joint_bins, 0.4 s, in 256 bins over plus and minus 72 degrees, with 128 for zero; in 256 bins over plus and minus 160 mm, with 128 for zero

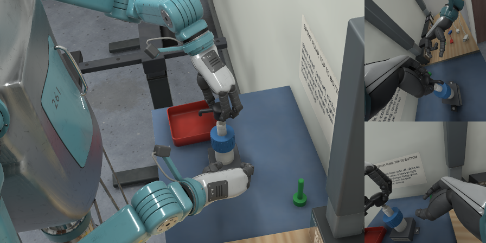R joints -9 16 -10 124 31 -50 50, 409 -108 172, 22 79 -57, 97 -26 0, 20, tips 15 22 125, 16 71 125, 6 44 74. L joints 47 24 -54 112 49 -78 10, 408 15 210, 0 0 -100, -54 84 0, 22, tips 15 -28 124, 22 -65 125, 4 -66 125. Torso joints 525. Camera 337 -719 955, -1 70 -72, 98 -12 -13

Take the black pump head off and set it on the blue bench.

128 128 128 128 128 128 128 54 128 128 128 128 128 128 128 128 128 124 136 126 134 140 133 109 22 128 137 132 128 122 130 128 126 129 128
